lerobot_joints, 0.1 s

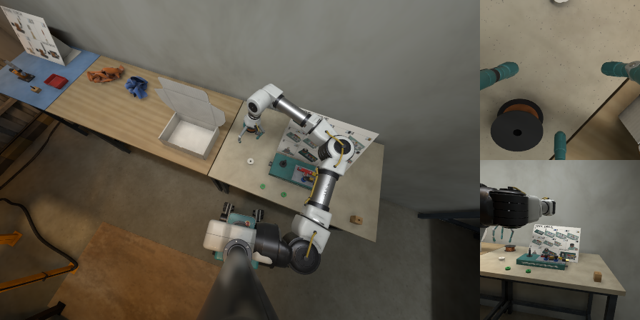R joints 103 18 -92 79 -80 86 152, 568 65 129, 2 12 -99, 4 99 12, 107, tips 0 -60 200, 52 30 200, -52 30 200. Torso joints 305. Base. Camera 95 6 954, 35 8 -93, 21 -98 0
{"j1.pos": 102.7, "j2.pos": 18.3, "j3.pos": -91.8, "j4.pos": 78.6, "j5.pos": -79.8, "j6.pos": 86.0, "j7.pos": 152.5, "grip.pos": 61, "thumb_x.pos": 0.0, "thumb_y.pos": -60.2, "thumb_z.pos": 199.9, "index_x.pos": 51.9, "index_y.pos": 30.2, "index_z.pos": 200.0, "middle_x.pos": -51.9, "middle_y.pos": 30.1, "middle_z.pos": 199.5, "t1.pos": 304.9, "forward.pos": 0.0, "left.pos": 0.0, "turn_left.pos": 0.0}

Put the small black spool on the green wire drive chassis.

{"j1.pos": 102.7, "j2.pos": 9.0, "j3.pos": -93.4, "j4.pos": 58.4, "j5.pos": -80.2, "j6.pos": 89.6, "j7.pos": 140.6, "grip.pos": 67, "thumb_x.pos": 0.0, "thumb_y.pos": -65.7, "thumb_z.pos": 199.9, "index_x.pos": 57.2, "index_y.pos": 33.4, "index_z.pos": 200.0, "middle_x.pos": -56.8, "middle_y.pos": 33.4, "middle_z.pos": 199.6, "t1.pos": 304.9, "forward.pos": 0.0, "left.pos": -0.1, "turn_left.pos": 0.0}
